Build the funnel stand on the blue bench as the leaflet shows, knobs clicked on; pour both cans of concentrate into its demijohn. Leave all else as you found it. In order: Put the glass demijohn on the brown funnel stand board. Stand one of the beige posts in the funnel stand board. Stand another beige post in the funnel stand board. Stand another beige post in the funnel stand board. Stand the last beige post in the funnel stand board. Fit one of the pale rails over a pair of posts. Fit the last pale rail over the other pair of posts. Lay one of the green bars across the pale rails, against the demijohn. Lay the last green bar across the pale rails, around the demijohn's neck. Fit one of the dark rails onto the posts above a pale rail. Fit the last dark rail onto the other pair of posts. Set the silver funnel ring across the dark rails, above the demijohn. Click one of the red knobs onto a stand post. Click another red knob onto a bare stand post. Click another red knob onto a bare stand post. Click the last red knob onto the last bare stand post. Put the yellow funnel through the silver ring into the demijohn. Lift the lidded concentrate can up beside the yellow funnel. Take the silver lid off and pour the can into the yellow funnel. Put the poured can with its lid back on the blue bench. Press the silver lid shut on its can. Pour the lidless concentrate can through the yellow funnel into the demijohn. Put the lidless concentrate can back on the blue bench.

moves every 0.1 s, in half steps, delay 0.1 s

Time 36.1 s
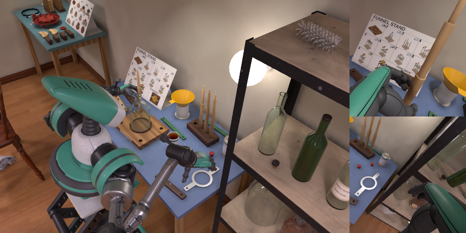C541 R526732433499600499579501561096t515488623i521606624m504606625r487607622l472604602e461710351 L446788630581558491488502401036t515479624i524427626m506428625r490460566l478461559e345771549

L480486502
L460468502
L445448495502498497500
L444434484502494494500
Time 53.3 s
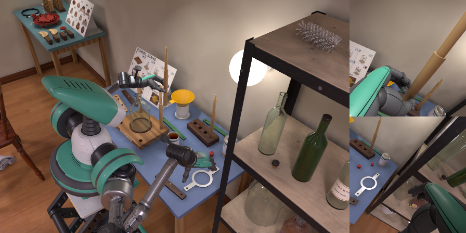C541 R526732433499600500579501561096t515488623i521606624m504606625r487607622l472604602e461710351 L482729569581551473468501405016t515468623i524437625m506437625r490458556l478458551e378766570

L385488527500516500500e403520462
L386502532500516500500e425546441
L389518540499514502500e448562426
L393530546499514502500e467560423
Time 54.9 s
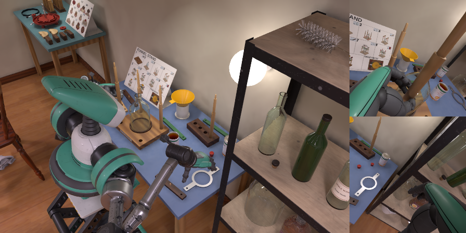C541 R526732433499600500579501561096t515488623i521606624m504606625r487607622l472604602e461710351 L419780603559547434425501434016t515468623i524437625m506437625r489457556l478458551e358786541

L485592516500516500500
L494572508502510501500
L498546503
L500522500
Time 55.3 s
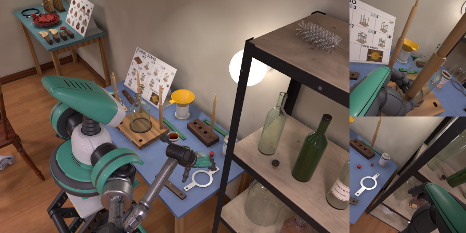C541 R526732433499600499579501561096t515488623i521606624m504606625r487607622l472604602e461710351 L418793605554547431421501439016t515468623i524437625m506437625r489457556l478458551e359786542

hold
hold
hold
L499500502
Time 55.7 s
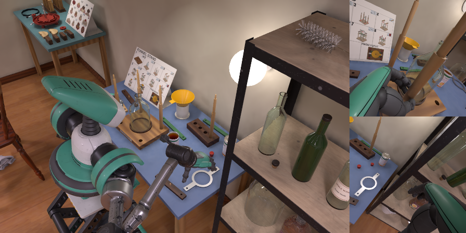C541 R526732433499600499579501561096t515488623i521606624m504606625r487607622l472604602e461710351 L418794604554548431421501438016t515468623i524437625m506437625r489457556l478458551e359786542

L496502505
L495502506
L494504508
L495504506
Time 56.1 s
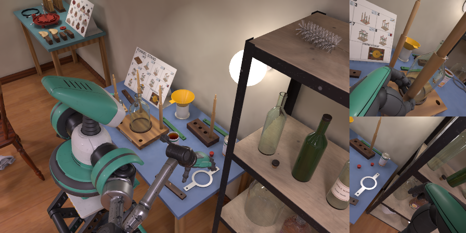C541 R526732433499600499579501561096t515488623i521606624m504606625r487607622l472604602e461710351 L417795606554548431421501438016t515468623i524437625m506437625r489457556l478458551e359785543

L496504505
L496504502
L497506500
L499506502
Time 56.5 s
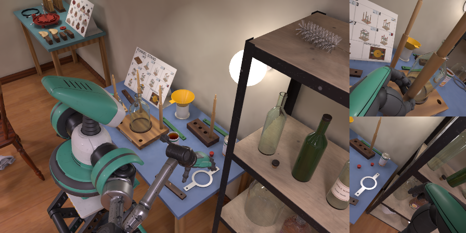C541 R526732433499600499579501561096t515488623i521606624m504606625r487607622l472604602e461710351 L416796606554548431421501438016t515468623i524437625m506437625r489457556l478458551e359785543

L500508500
L500498500
L500498500
hold
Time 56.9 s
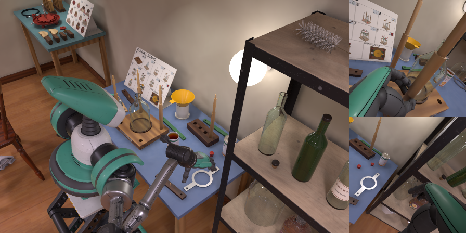C541 R526732433499600499579501561096t515488623i521606624m504606625r487607622l472604602e461710351 L416796606554548431421501438016t515468623i524437625m506437625r489457556l478458551e359785544

hold
hold
hold
L502494497
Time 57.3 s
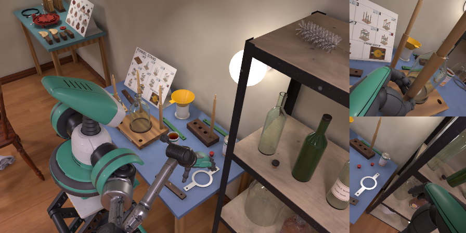C541 R526732433499600499579501561096t515488623i521606624m504606625r487607622l472604602e461710351 L416796606554548431421501438016t515468623i524437625m506437625r489457556l478458551e359785544

L505490494
L506490489502500501500
L508494486503500502500
L511496483503500502500i498508498m499511495
